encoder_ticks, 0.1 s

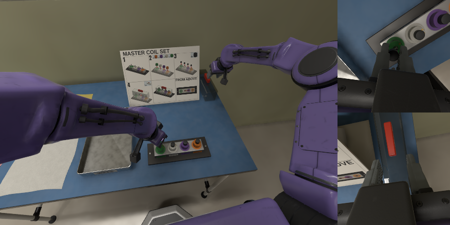R joints 128 28 13 68 -26 -38 18, 713 -396 145, 53 -4 -85, -7 -100 0, 43. L joints 162 -15 37 120 13 -21 -9, 396 -31 112, 22 -22 -95, -73 -68 -1, 18. Torso joints 741. Base. Head -12 50. Camera 125 -16 603, 63 -13 -77, -21 -98 0
3510,2366,2199,2820,1751,1620,2250,43,3891,1879,2468,3417,2199,1804,1942,18,741,0,0,2048,1910,2617

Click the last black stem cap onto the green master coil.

3447,2352,2236,2732,1765,1613,2233,43,3876,1871,2480,3417,2162,1824,1977,0,741,0,0,2048,1911,2617
